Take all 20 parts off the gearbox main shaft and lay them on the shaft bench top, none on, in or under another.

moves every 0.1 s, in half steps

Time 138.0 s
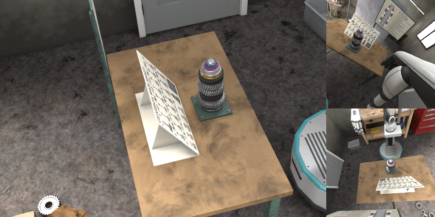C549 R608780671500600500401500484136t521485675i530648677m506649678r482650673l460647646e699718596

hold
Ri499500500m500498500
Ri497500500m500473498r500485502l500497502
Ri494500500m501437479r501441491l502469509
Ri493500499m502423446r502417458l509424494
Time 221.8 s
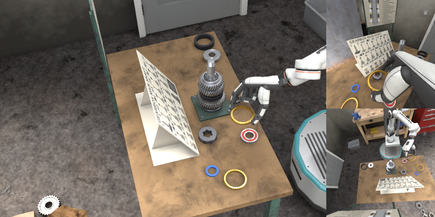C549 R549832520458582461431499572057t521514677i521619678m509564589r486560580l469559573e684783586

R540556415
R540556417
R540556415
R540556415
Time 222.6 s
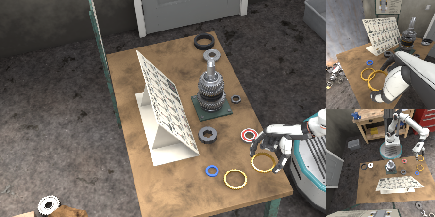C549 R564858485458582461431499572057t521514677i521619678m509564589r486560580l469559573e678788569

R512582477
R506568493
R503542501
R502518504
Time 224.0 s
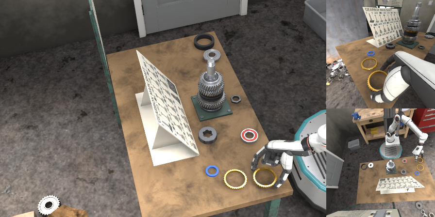C549 R567875480459582460430500572059t521512677i521621678m509564589r486559580l469559573e675791565

R501456508t500496500i500503500m500500502r500500501l500499501
R498432525t500493500i500507500m500499507r500497504l500500504
R496416545t500494500m500499508r500498508l500499505
R494418568t500496500m500500509l500499504
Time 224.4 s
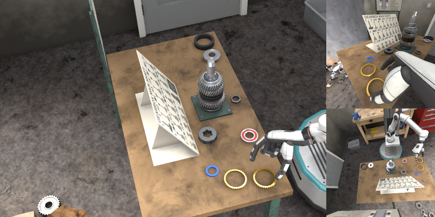C549 R566862485459582460430500572067t521506677i521627678m509563595r486557584l469559576e678787571

R493430584m500500508r500500504l501497507
R491444591i501501500m500499507r500500503l501497504
R490448598r500500503l501498504
R490454598r500500503l501500502
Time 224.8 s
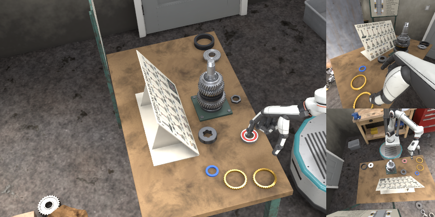C549 R564850502459582460430500571069t521504677i521628678m509562604r486557589l469555582e686783584

R489454601m500500501r500500503l501500502
R489452601r499500503
R489452601l500500501
R491454600
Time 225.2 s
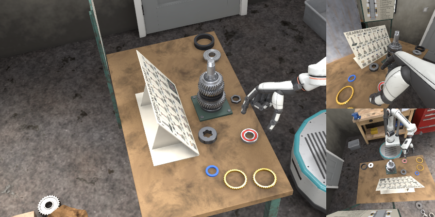C549 R561839526459582459430501571069t521504677i522628678m509562605r486557593l470555584e695781594

R490454598
R486454600
R480460600
R474466601
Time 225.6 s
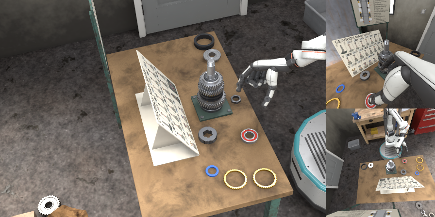C549 R558830547459582459430501571069t521504677i522628678m509562605r486557594l470555585e702781599

R464474598
R453484597
R445494594
R440498587
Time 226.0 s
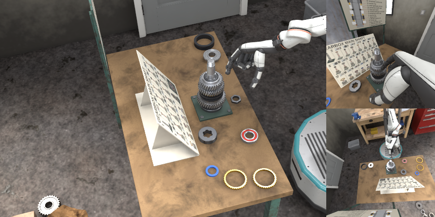C549 R548826568460582459430501571069t521504677i522629678m509562605r486557594l470555585e700781597

R434506583
R429518563
R424528542
R428538509
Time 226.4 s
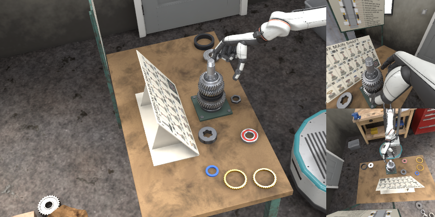C549 R532829582460582459430501571069t521504677i522629678m509562605r486557594l470555585e687782596

R437540486
R457532477
R476520480
R492508486
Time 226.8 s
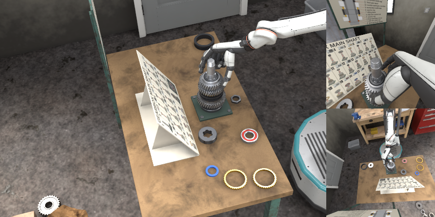C549 R522836579459582460430500572069t521504677i522629678m509562605r486557594l470555585e677784595

hold
hold
hold
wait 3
R502496499
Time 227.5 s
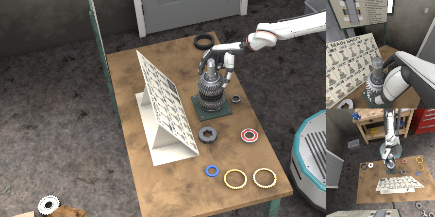C549 R521837578459582460431500572069t521504677i522629678m509562605r486557594l470555585e677784595

hold
R502498499
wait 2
Rt500503500i500495500
hold
Rt500503500i500495500
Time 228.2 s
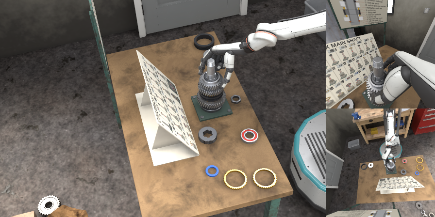C549 R521837578459582460431500572065t521507677i522626678m509562605r486557594l470555585e677784595

Rt500503500i500501500
Rt500503500
Rt500503500
Rt500503500
Rt500513500i500485501m500500498r500500498l500500498
Rt502530498i502468499m500500495r500500496l501500496
Rt502543494i503456494r500500496l501501496
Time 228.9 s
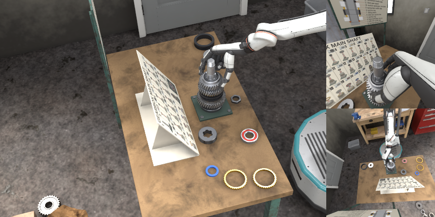C549 R521837578459582460431500572061t521511677i522624679m509562602r486557591l470556582e677784595

Rm500500495r500500496l501501496
Rt503544493i504456493m500500496r500501496l501501496
Rm500500496r500501496
Ri503457494m500500496r500501496l500501497
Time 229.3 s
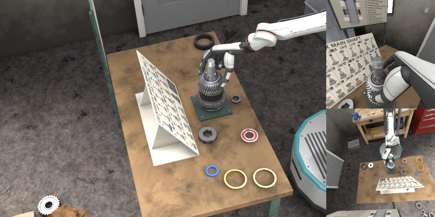C549 R521837578459582460431500572060t522511677i522624678m509562597r486557586l470557578e677784595

Rm500500496r500501496l500501497
R503486501m500500496r500501496l500501497
R503464501m500500496r500501497l500501497
R503432501
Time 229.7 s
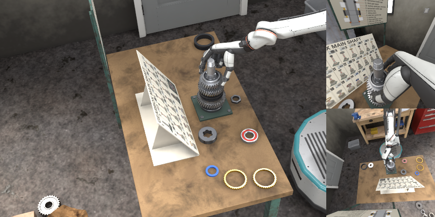C549 R521833578459582460431500572060t520511677i520623678m509562591r486558581l469558574e677784595

R503400501m500501497r499502498l500501498
R503382503
R503380503
R502388504
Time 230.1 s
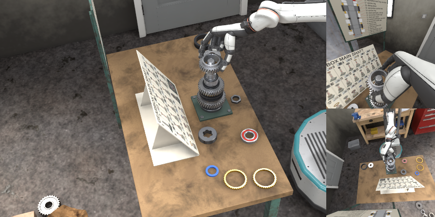C549 R521810578459582460431500572061t520511677i520623678m509563589r485560580l469559572e674784594

R499408507m500501500r500502499
R486434523
R472464547499502503500
R461496565499506503500
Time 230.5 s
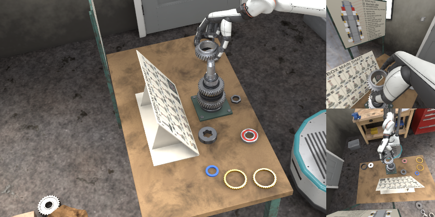C549 R517799585458582461432500573061t520511677i520623678m509564589r486561579l469559572e666787595

R454524574499508503500
R452542575498508501500
R453556573500508500500
R458564568501510502500
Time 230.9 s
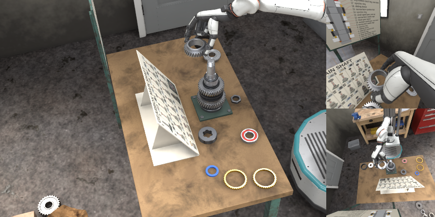C549 R505811601457582463436501577061t520511677i520623678m509564589r486561579l469559572e657791598

R461568565502512504500
R462566562502510504500
R461570565501510502500
R460570563501512502500
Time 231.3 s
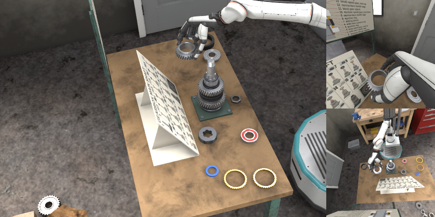C549 R496827615454582466442500581061t520511677i520623678m509564589r486561579l469559572e651795602

R460568563501512502500
R461566561501512502500
R462568564501512502500
R461572561501510502500
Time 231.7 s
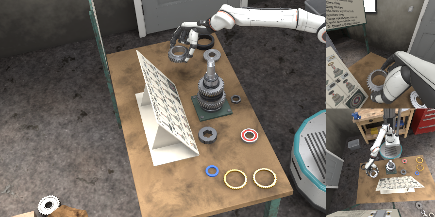C549 R486844629452582470448501585061t520511677i520623678m509564589r486561579l469559572e642802606

R463572560501510502500
R468576551501508502500
R472584545501508502500
R480584530
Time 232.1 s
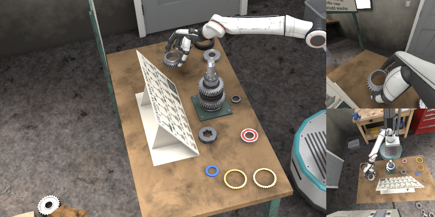C549 R480860639450582472452501588061t520511677i520623678m509564589r486561579l469559572e633811610

R491578515501504502500
R500556504
R504532498
R504512498
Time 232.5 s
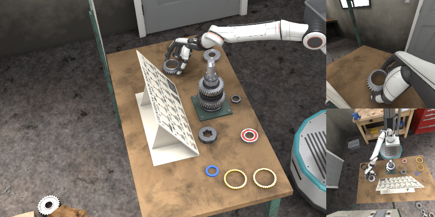C549 R478875641449582473454500589061t520511677i520623678m509564589r486561579l469559572e631814611

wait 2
R501502497t502522498i502478499
R502500499t499500500i499500500
R502498499t500499500i500501500
R504494498t500499500i500501500
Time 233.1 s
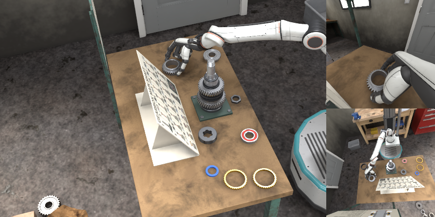C549 R478875641449582473454500589064t520509677i520625678m509564589r486561579l469559572e631814611

R506480498t500499500i500501500
R507460495t500498500i500502500
R517434484500498500500t500494500i500505500m500499506r500498505l501498504
R531420471500496500500t501495500i501503500m500499508
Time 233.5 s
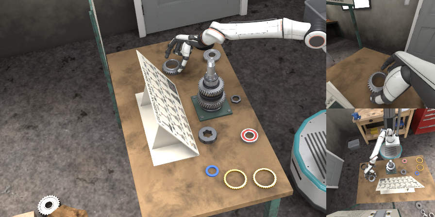C549 R479869640449582473454500589067t520507677i520627678m509564589r486561579l469559572e633811610

R546418456500494500500t501497500i501500500m500500508r500497509l501497508
R555430446500492500500m500500508r500499506l500499505
R561444441500490500500i500499500m500499507r500500505
R566452436499488498500m500499506r500500503l501500502
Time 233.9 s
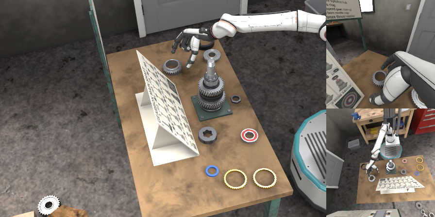C549 R490852629450581471449499586071t521503677i521629678m509562602r486559589l469556580e646799606

R569454433499486498500r500500503l501500502
R570454435501486497500l501500502
R570454435499486498500r500499502l500500502
R569454433499486498500l500500502
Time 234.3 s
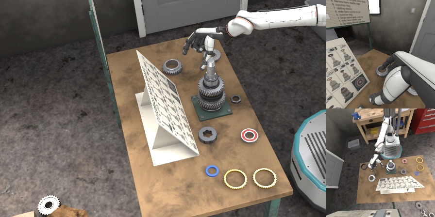C549 R505842614452581467441499581071t521503677i521629678m509562605r486558592l469556583e662789601

R568454436498488496500r500499502
R569454433498488496500l501499501
R565458433499488498500m500500501
R561462430499488498500
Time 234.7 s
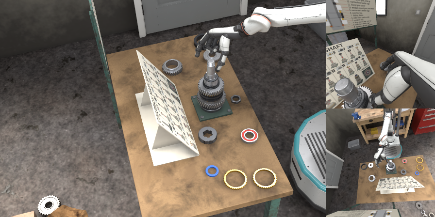C549 R520832600455581463435499576071t521503677i521629678m509562605r486557594l470555584e677784598

R541476430499490498500
R519494428499492498500
R495514433
R479524442499496498500
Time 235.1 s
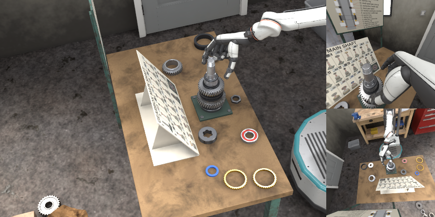C549 R525830584458582461431499573071t521503677i521629678m509562606r486557594l470555584e681783596

R476524460
R482516479
R492508492
hold
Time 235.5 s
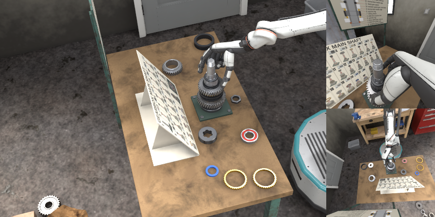C549 R521835578459582460430500572071t521503677i521629678m509562606r486557594l470555585e676784595

hold
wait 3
Rt500505500i500495500
Rt500510500i500489500
Rt500511500i500489500
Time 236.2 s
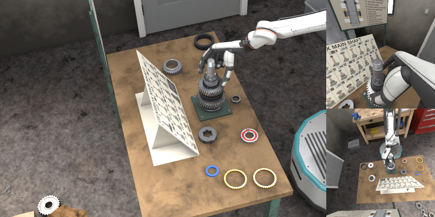C549 R521835578459582460430500572063t521508677i521623678m509562606r486557594l470555585e677784595

Rt500510500i500489500
Rt500510500i500488500
Rt500510500i500488500
Rt500509500i500488500
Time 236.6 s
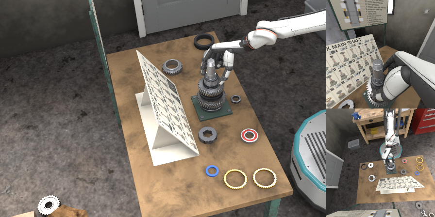C549 R521835578459582460430500572043t521521677i521608678m509562606r486557594l470555585e677784595

Rt500509500i500489500
Rt500510500i500499500
Rt500500499i500497499
Rt501510498i502486497m500500497r500500498l500501498
Rt502521495i504472493m500499495r500500496l501500496
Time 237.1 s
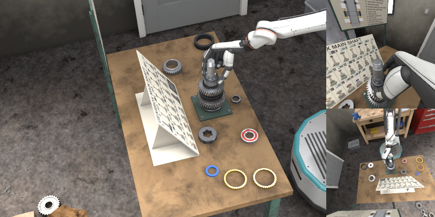C549 R521835578459582460430500572034t521527676i521603678m509562605r486557594l470555584e677784595

Rt503532493i505466491r500500496l501501496
Rt502531493m500500495r500500496l501501496
Rt502532492i503467490m500500495r500500496l501501496
Ri503467490r500500496
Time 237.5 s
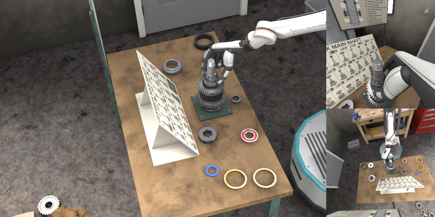C549 R521835578459582460430500572032t521528676i522601678m509561598r486557588l470557579e676784595

Rm500500496r500501496l500501497
Rm500500496r500501496l500501497
hold
R504484500m500501496r499501496l500501497
